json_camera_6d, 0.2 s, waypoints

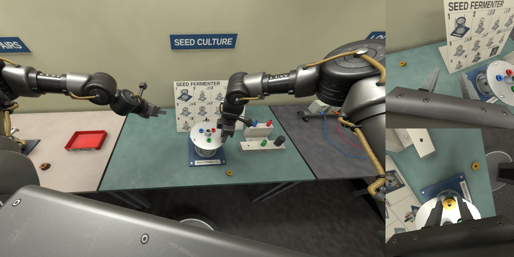R 153 43 644, 0 64 77, -10 76 -64, 35. L -169 -93 656, 36 -1 93, 86 39 -33, 49. Base. Camera 686, 0 -65 -76
{"right": {"position": [0.153, 0.043, 0.644], "rotation": [0.995, 0.080, -0.065, -0.103, 0.762, -0.640], "gripper": 0.035}, "left": {"position": [-0.169, -0.093, 0.656], "rotation": [0.360, -0.921, -0.147, 0.860, 0.388, -0.332], "gripper": 0.049}, "base": [0.000, 0.000, 0.000]}

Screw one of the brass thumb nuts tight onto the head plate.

{"right": {"position": [0.152, 0.042, 0.643], "rotation": [0.919, -0.303, 0.253, 0.395, 0.703, -0.592], "gripper": 0.036}, "left": {"position": [-0.169, -0.093, 0.656], "rotation": [0.360, -0.922, -0.147, 0.860, 0.388, -0.332], "gripper": 0.049}, "base": [0.000, 0.000, 0.000]}
